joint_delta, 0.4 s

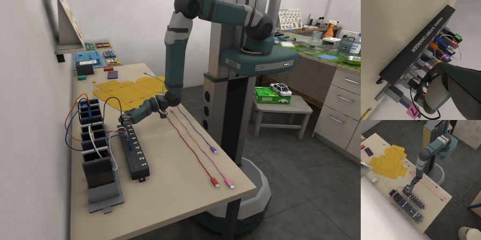R joints 90 68 108 -75 -86, 27 -619 88, -60 -78 -19, 80 -60 -5, 0, tips 18 39 107, 19 53 109, 7 44 63. Torso joints 685. Base. Camera 870 -692 556, -79 33 -51, 38 92 0

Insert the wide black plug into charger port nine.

R500513490497500500t504528476i507473475m500500500 B500500500
